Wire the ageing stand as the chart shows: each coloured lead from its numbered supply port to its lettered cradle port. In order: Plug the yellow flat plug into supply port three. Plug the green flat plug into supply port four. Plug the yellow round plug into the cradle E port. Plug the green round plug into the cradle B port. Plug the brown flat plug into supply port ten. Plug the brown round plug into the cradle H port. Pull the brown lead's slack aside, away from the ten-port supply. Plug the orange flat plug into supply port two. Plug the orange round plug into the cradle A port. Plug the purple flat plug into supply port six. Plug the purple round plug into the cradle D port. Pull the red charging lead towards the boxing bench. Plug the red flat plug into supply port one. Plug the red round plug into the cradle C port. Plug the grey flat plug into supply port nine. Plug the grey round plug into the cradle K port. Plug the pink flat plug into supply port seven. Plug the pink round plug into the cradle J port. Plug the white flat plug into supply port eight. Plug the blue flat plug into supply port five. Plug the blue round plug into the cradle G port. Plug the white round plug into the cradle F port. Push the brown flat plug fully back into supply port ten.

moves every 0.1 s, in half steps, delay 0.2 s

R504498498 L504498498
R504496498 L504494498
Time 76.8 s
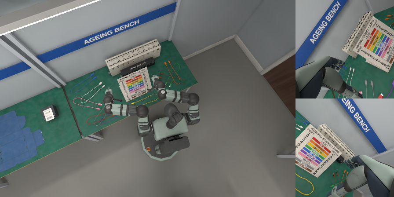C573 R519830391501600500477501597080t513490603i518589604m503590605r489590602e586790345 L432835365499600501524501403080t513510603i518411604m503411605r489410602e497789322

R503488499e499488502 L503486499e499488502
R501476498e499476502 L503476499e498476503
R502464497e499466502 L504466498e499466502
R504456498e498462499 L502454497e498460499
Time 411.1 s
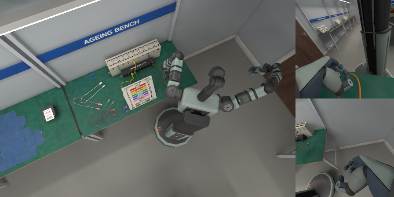C573 R731843423430559461501556583010t514523591i514555591m506537562r492534556e719783365 L572910413485590458405500533000t516470591i517459592m506462553r492464547e567805439

L549464501500474498500
L550466505500474498500
L551468509500474500500
L550470513500476500500
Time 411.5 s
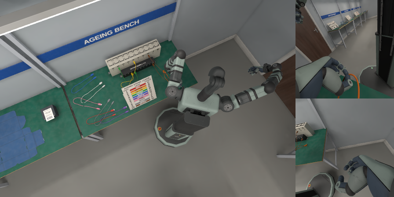C573 R731843423430559461501556583010t514523591i514555591m506537562r492534556e719783365 L585901413495590456401500511000t516470591i517459592m506462553r492464547e569795436

L546472514500478500500
L528482508500486500500
hold
L498500498500500498500
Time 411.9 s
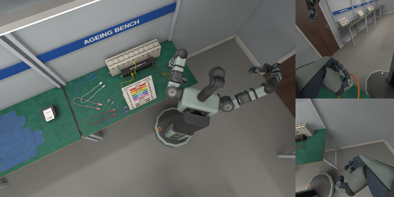C573 R731843423430559461501556583010t514523591i514555591m506537562r492534556e719783365 L596895416502590456400500495000t516470591i517459592m506462553r492464547e570789434

hold
hold
hold
hold
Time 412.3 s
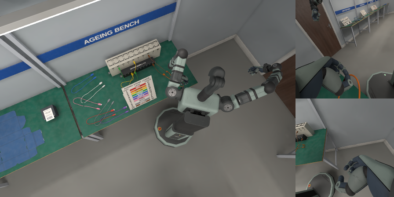C573 R731843423430559461501556583010t514523591i514555591m506537562r492534556e719783365 L597895417503590456400501493000t516470591i517459592m506462553r492464547e570789434

hold
hold
hold
L520486508500490500500
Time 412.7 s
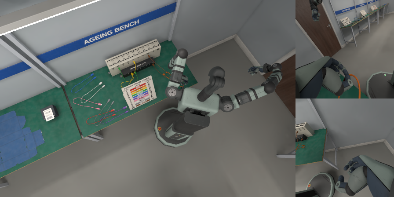C573 R731843423430559461501556583010t514523591i514555591m506537562r492534556e719783365 L597895416503590456400501493000t516470591i517459592m506462553r492464547e570789434

L543476519500482500500
L552472521500480502500
L552472523500482500500
L551474525500484500500
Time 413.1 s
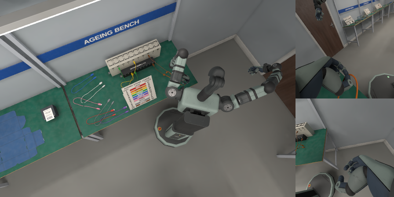C573 R731843423430559461501556583010t514523591i514555591m506537562r492534556e719783365 L603891420507590456401500485000t516470591i517459592m506462553r492464547e573785432

L549476526500484500500e525484482
L547478526502486500500
L549478528502488500500
L549478528500490500500
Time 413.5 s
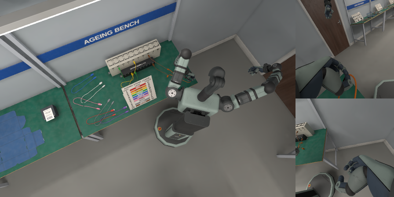C573 R731843423430559461501556583010t514523591i514555591m506537562r492534556e719783365 L615886426512589457404500472000t516470591i517459592m506462553r492464547e577781428

L551478527500492500500e497490497
L552480529e494496501
L548480530502496500500
L543484525
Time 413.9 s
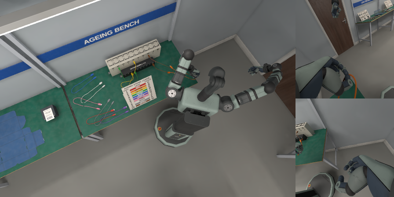C573 R731843423430559461501556583010t514523591i514555591m506537562r492534556e719783365 L627881432515590458406500466000t516470591i517459592m506462553r492464547e578778426

L535486521500496498500
L521492510
L504496501502500500500
hold
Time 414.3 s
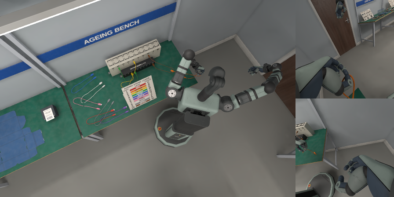C573 R731844423430559461501556583010t514523591i514555591m506537562r492534556e719783365 L636878438517589458407500463000t516470591i517459592m506462553r492464547e581779425

hold
hold
L498500498
hold
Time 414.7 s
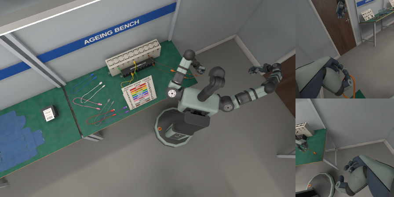C573 R731843423430559461501556583010t514523591i514555591m506537562r492534556e719782365 L637878438516590459407501464000t516470591i517459592m506462553r492464547e581779425

hold
hold
hold
hold
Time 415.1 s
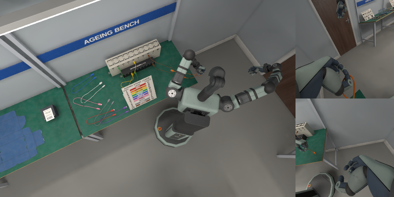C573 R731843423430559461501556583010t514523591i514555591m506537562r492534556e719783365 L637878438516590459407501464000t516470591i517459592m506462553r492464547e581779425

hold
hold
hold
hold
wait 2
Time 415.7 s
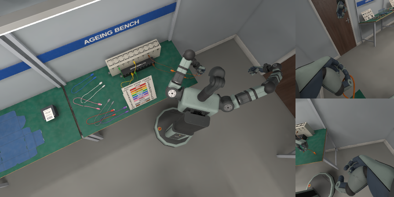C573 R731843423430559461501556583010t514523591i514555591m506537562r492534556e719783365 L637878438516590459407501464000t516470591i517459592m506462553r492464547e581779425

hold
hold
hold
hold
hold
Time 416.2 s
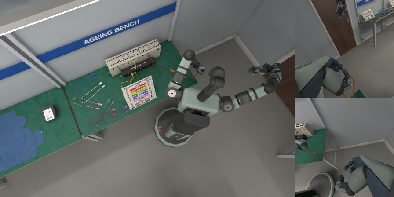C573 R731843423430559461501556583010t514523591i514555591m506537562r492534556e719783365 L637878438516590459407501464000t516470591i517459592m506462553r492464547e581779425

hold
hold
L502496498
L505494495
L507494494e497502503
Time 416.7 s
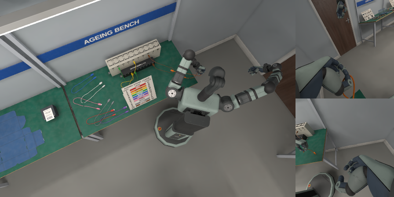C573 R731843423430559461501556583010t514523591i514555591m506537562r492534556e719783365 L637878438516590459407501464000t516470591i517459592m506462553r492464547e581779425

L507494494e493502504
L505494497e495502503
L507492494e497500503
L507492494
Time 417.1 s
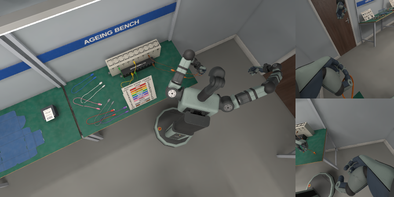C573 R731844423430559461501556583010t514523591i514555591m506537562r492534556e719783365 L639877438516590459407500464000t516470591i517459592m506462553r492464547e580778425

L509494494
L509494496
L507494496
L507494494
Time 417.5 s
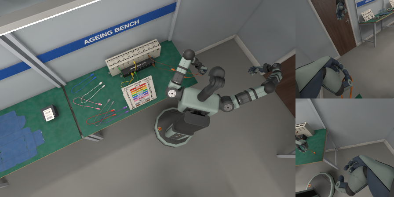C573 R731843423430559461501556583010t514523591i514555591m506537562r492534556e719782365 L641876437516590459407501464000t515470591i517459592m506462553r492464547e580778425

L507494494
L509494494t500493496i501506495
L509492494t501492496i501507495
L509492494t501491495i501508494m500500499
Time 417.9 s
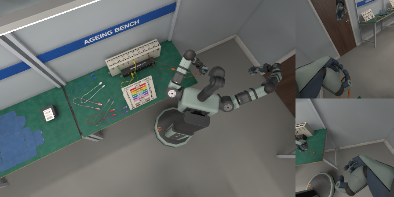C573 R731843423430559461501556583010t514523591i514555591m506537562r492534556e719782365 L643875436516590459407500464000t514470591i517459592m506462553r492464547e581777424

L498498498t502489495i502509494
Lt502488494i502509493
hold
hold
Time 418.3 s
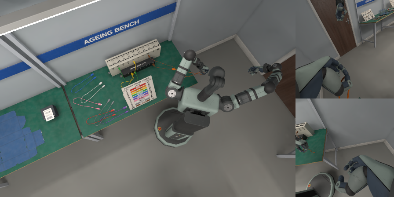C573 R731843423430559461501556583010t514523591i514555591m506537562r492534556e719783365 L643874436516590459407500464000t514470591i516460592m506462553r492464547e582777423

hold
hold
Li503510492
hold
